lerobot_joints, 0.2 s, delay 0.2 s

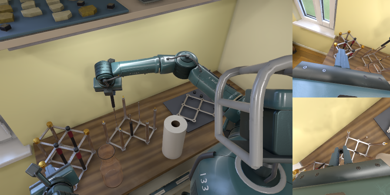R joints 104 20 -101 65 -102 94 97, 625 -197 282, 27 -36 -89, -81 -59 0, 13. L joints 87 67 -81 124 50 -50 -129, 537 205 317, 82 -30 -49, -34 -94 1, 0. Torso joints 326. Base. Camera 123 308 906, 38 -62 -69, -85 -52 -1
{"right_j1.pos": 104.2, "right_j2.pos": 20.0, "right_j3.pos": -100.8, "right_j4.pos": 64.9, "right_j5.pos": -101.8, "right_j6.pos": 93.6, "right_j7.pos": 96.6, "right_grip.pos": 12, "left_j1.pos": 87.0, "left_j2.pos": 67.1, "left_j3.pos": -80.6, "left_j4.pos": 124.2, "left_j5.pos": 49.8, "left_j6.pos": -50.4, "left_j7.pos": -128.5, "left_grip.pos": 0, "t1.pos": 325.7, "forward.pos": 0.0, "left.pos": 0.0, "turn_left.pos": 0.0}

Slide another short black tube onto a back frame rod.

{"right_j1.pos": 102.4, "right_j2.pos": 20.3, "right_j3.pos": -101.0, "right_j4.pos": 65.3, "right_j5.pos": -102.4, "right_j6.pos": 92.1, "right_j7.pos": 97.3, "right_grip.pos": 7, "left_j1.pos": 87.0, "left_j2.pos": 66.9, "left_j3.pos": -80.7, "left_j4.pos": 124.0, "left_j5.pos": 49.8, "left_j6.pos": -50.3, "left_j7.pos": -128.6, "left_grip.pos": 0, "t1.pos": 325.7, "forward.pos": 0.0, "left.pos": 0.0, "turn_left.pos": 0.0}
